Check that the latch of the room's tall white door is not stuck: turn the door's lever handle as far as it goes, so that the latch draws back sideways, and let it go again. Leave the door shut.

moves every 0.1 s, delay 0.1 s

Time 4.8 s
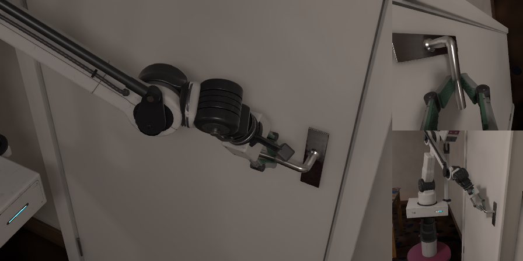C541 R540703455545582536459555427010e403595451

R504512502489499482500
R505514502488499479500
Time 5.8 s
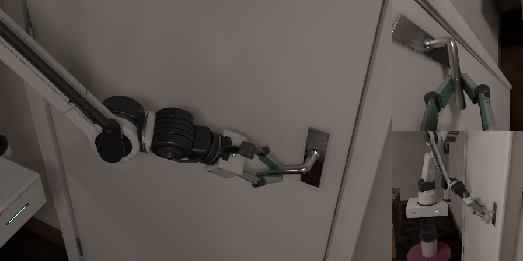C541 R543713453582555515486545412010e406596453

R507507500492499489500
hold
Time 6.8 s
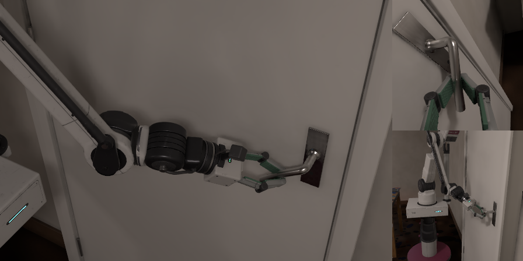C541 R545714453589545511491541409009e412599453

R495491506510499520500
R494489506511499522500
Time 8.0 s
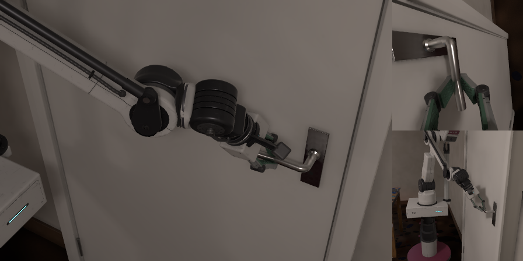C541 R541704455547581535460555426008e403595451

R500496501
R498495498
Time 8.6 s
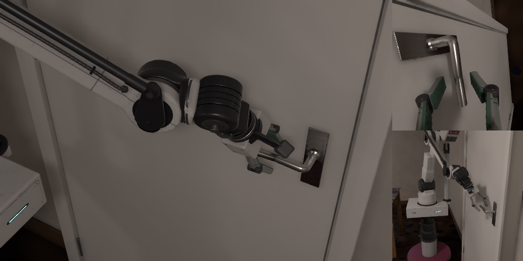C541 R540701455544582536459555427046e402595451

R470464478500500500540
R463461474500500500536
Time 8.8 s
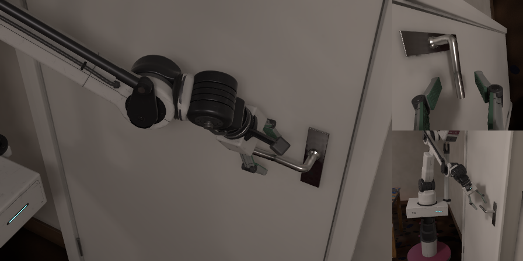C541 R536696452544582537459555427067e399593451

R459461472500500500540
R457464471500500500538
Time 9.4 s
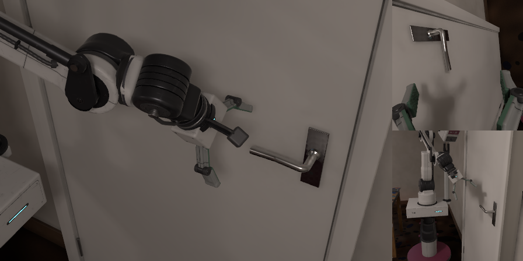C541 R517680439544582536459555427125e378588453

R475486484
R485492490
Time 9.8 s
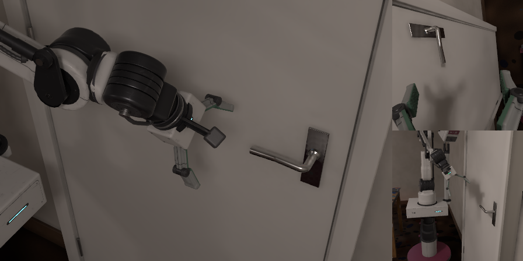C541 R510676434544582537459555427125e370587455

hold
hold
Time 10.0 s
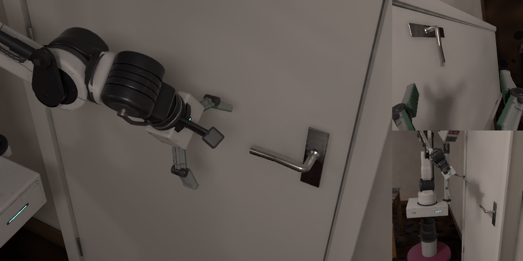C541 R509676434544582537459555427125e369587455

hold
hold
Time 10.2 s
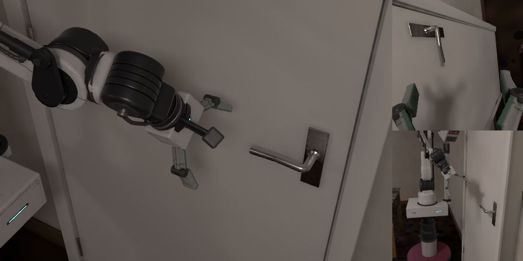C541 R509676434544582537459555427125e369587455

hold
hold
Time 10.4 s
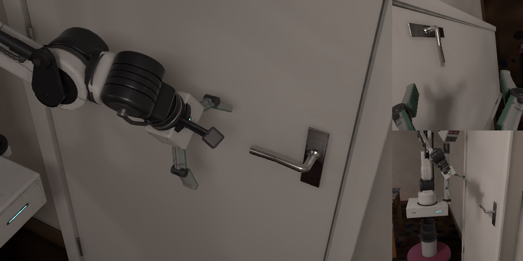C541 R509676434544582537459554427125e369587455

hold
hold
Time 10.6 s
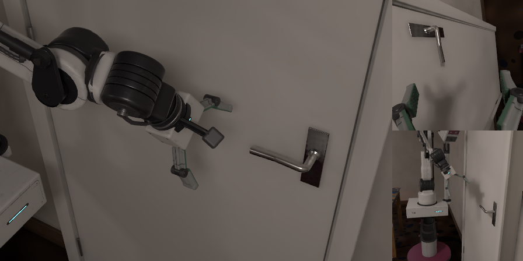C541 R509676434544582537459554427125e369587455

done
